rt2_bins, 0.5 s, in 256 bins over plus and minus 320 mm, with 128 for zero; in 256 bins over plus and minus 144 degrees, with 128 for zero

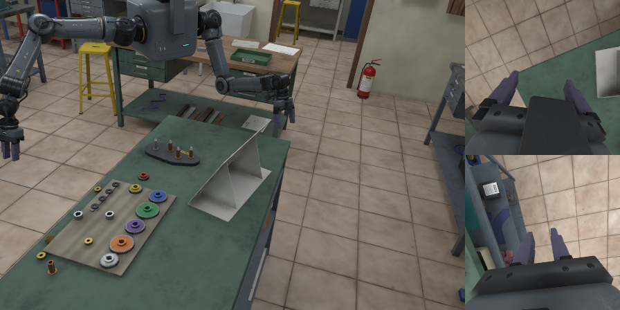R 160 -831 118, 14 -18 -97, -85 -53 -2, 34. L 608 310 153, 34 0 -94, 0 -100 0, 94. Base. Camera 1686 -1052 1031, -61 58 -54, 65 76 8

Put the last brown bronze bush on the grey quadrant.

0 123 109 128 126 128 129 164 128 128 128 128 128 128 0 128 128 128
